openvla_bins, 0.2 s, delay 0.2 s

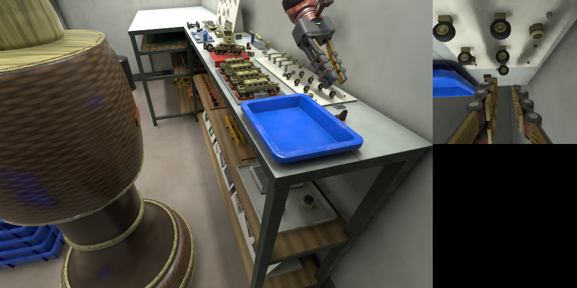R 298 -170 533, 22 92 -32, 97 -18 16, 21. Base. Camera 1052, -4 -78 -62

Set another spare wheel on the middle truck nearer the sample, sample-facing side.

128 133 132 128 128 128 41 128 128 128
